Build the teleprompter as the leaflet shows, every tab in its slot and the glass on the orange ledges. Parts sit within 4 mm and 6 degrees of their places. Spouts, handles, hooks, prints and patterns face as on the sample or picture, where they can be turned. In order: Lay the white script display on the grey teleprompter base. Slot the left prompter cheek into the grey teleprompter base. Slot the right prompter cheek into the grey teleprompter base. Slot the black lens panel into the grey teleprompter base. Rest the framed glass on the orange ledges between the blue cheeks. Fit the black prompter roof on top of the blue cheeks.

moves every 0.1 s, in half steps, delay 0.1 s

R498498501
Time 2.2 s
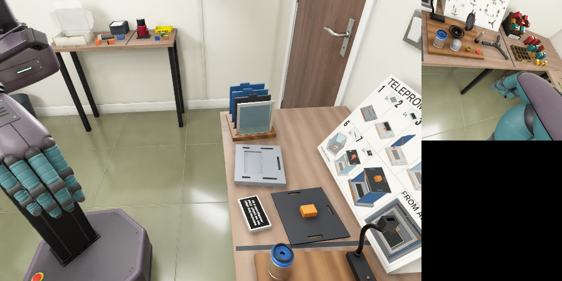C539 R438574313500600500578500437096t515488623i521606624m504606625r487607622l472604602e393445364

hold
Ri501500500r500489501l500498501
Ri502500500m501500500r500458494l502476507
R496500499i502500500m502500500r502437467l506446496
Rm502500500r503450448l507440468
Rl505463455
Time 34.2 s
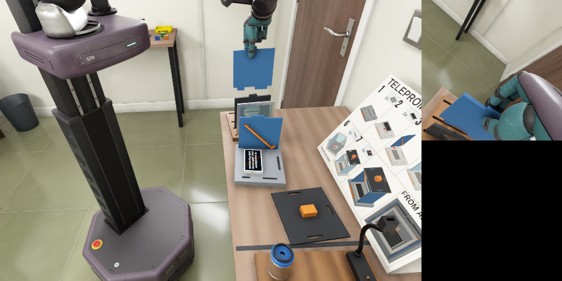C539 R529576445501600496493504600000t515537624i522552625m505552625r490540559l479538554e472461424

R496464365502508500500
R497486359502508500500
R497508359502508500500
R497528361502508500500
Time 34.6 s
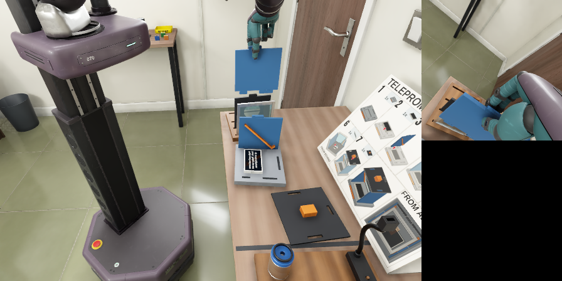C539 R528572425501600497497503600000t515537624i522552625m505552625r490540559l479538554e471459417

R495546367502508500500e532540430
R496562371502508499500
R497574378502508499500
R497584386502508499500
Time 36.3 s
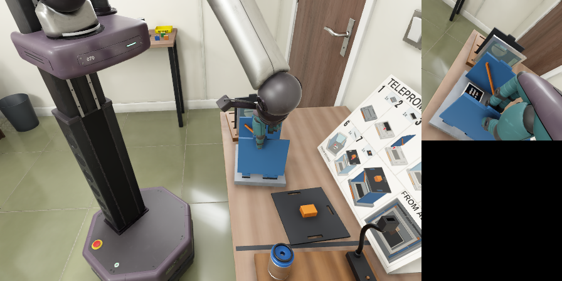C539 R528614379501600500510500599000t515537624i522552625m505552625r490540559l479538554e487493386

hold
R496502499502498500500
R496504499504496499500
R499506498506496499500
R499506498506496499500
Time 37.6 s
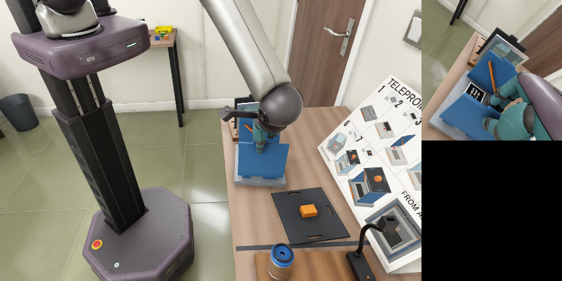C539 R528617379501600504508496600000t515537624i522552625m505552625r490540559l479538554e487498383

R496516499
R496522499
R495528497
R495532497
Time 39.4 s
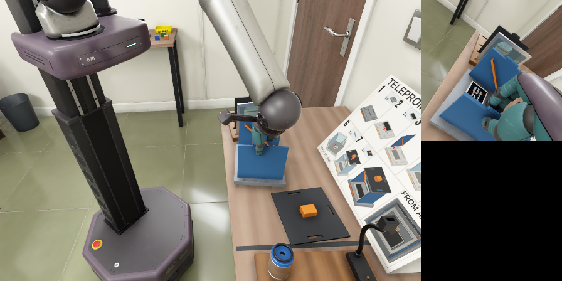C539 R528619379501600504508496600001t515537624i522553626m506552625r490540559l479538554e487500383

Rt500496500i500504500m499504500l501500500
Rt500491500i500512500m500513500r500500502l500500501
R498500500t500483500i500516500m500518500r500501503l500500502
Rt500489500i501515500r500500504l500501504
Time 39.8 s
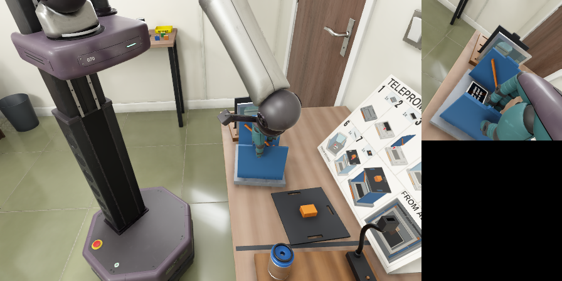C539 R528620379501600504508496600023t514526624i522564626m505565625r490540561l479538555e487500383

Ri501508500m501508500r500501503
Rm501502500r500501503l500501503
Rr500500502
Rr500500502
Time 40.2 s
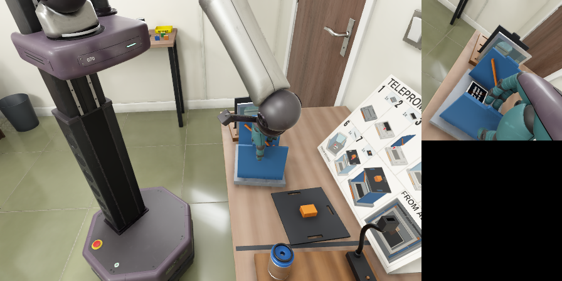C539 R528620379501600504508496600036t514521624i523572626m506572625r490541565l478539559e488500383

hold
R498490500
R498472500
R498450501500498500500
R495430503
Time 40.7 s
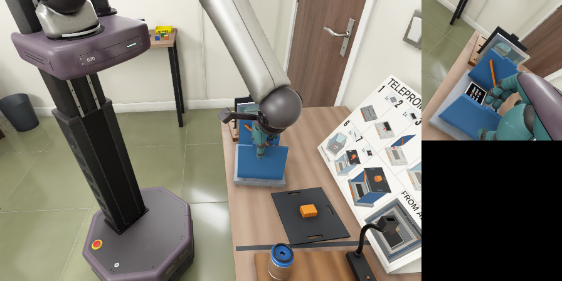C539 R528616378501600504507496600036t514521624i523572626m506572625r490541566l478539559e487497384

R496424524500496500500
R500428558498494500500
R503446596496492501500e494440558
R504468620496492501500
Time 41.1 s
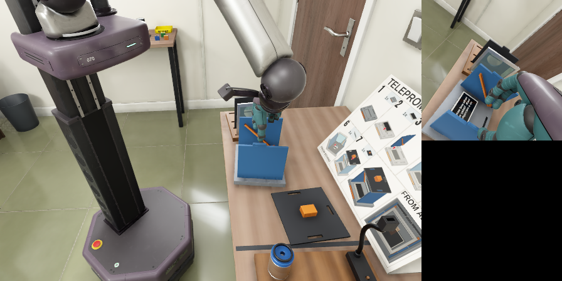C539 R528604386501600503504497600036t514521624i523572626m506572625r490541566l478539559e485486390

R505484631496492501500
R504494635496492501500
R504496635494490501500
R504496637494490499500
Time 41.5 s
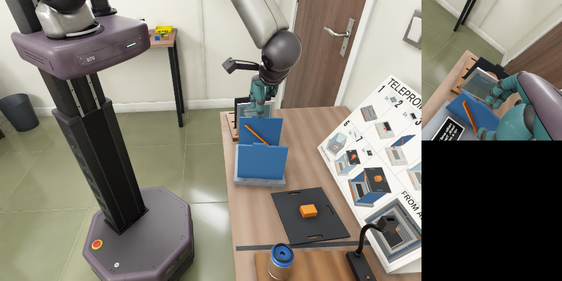C539 R530603406500600501500499600036t514521624i523572626m506572625r490541566l478539559e486482399

R504498637494490499500
R504498637496490499500
R505504631496492499500e504500567
R505512623496492499500e508510562
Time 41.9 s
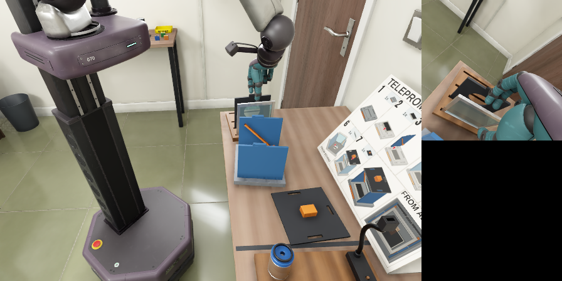C539 R531603432500600497493503600036t514521624i523572626m506572625r490541566l478539559e486479416

R502524599496492499500
R500532566
R498530534498496500500
hold
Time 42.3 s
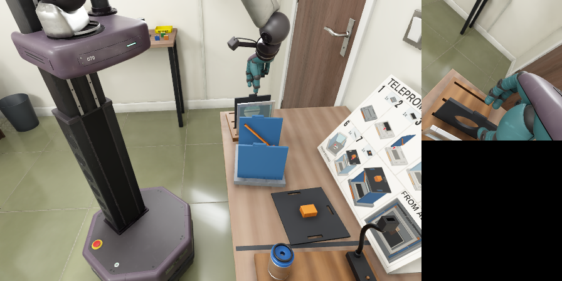C539 R532607445500600495490505599036t514521624i523572626m506572625r490541566l478539559e488481422

hold
hold
hold
R498512500t501504501i500494500m500495500
R498524500
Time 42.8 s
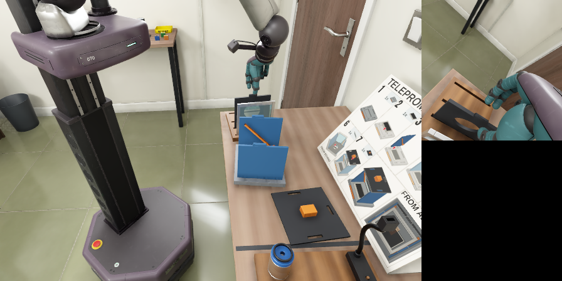C539 R532609445501600495489505599034t515521624i523571626m506571625r490541566l478539559e489483423

R498542500t500504500i500494500m500495500
R497550497t500506500i500494500m500495500
R497548497i500494500m500495500
R497538497t500505500i500494500m500495500
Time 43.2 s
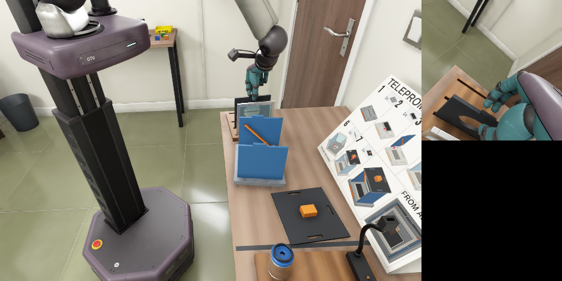C539 R532616445500600495489505599022t515527625i523563626m506565625r490541566l478539559e491487423

R498522500t500505500i500494500m500495500
R496510499t500505500i500494500m500495500
Rt500505500i500493500m500495500
Rt500505500i500493500m500495500
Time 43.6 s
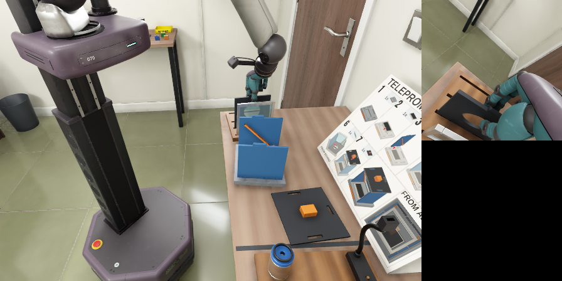C539 R532620445500600495489505599008t515534625i524555626m506558626r490541566l478539559e493491423

Rt500505500m500495500
Rt500501500i500497499m500494500
Rt501509497i499494498m500497498
Rt502522491i497489496m499493495r500500498l501500498
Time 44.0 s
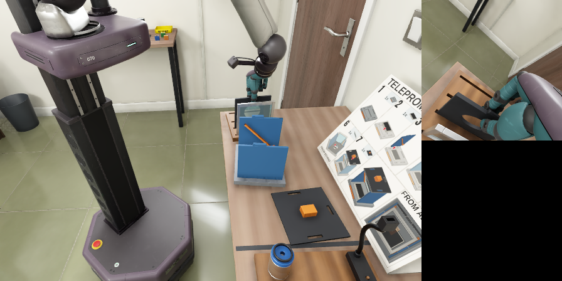C539 R532620445501600495490505599003t515533625i524551626m506552626r490541566l478539559e493491422

Rt504533485i496486494m499490493r500500497
Rt504534483i495484492m499489493l501500497
Rt504534484i495482492m499488493r500500497
Rr500500497l501500498
Rr500500497l500500498
